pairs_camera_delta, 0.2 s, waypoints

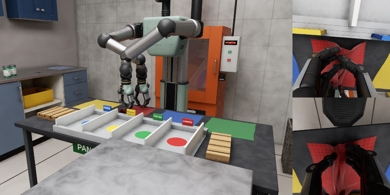R -32 47 1576, -1 97 25, 89 12 -43, 21, tips 0 -19 144, 23 18 146, 0 19 146, -23 18 146. L -123 60 1420, -1 97 25, -89 -12 43, 0, tips 0 -2 141, 23 -13 145, 0 -18 146, -23 6 144. Base. Camera 460, 1 -97 -25

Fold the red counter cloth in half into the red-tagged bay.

R: position x=-1 y=+4 z=+1 grip=-7 thumb thumb_x=+0 thumb_y=+6 thumb_z=-2 index index_x=+0 index_y=-3 index_z=-1 middle middle_x=+0 middle_y=-4 middle_z=-1 ring ring_x=+0 ring_y=-3 ring_z=-1 | L: position x=+0 y=+0 z=+0 grip=+1 thumb thumb_x=+0 thumb_y=-3 thumb_z=-2 index index_x=+0 index_y=+0 index_z=+0 middle middle_x=+0 middle_y=+5 middle_z=-1 ring ring_x=+0 ring_y=+0 ring_z=+0 | base forward=+0 left=+0 turn_left=+0.0
